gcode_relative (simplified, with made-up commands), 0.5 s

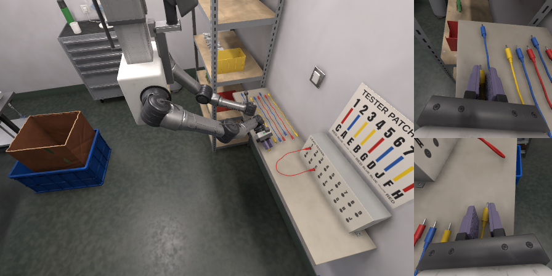R 639 -196 22, 29 -84 -47, -95 -32 0, 21. L 613 218 22, 13 88 -46, 99 -15 0, 15. Base. Camera 162 -858 1004, 9 63 -77, 99 -17 -3

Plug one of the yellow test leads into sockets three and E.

T1 G91 G1 X-1.4 Y-0.4 Z6.0 A0.0 B0.0 C0.0 S0.0
T2 G91 G1 X-1.2 Y-0.2 Z5.0 A0.0 B0.0 C0.0 S0.0
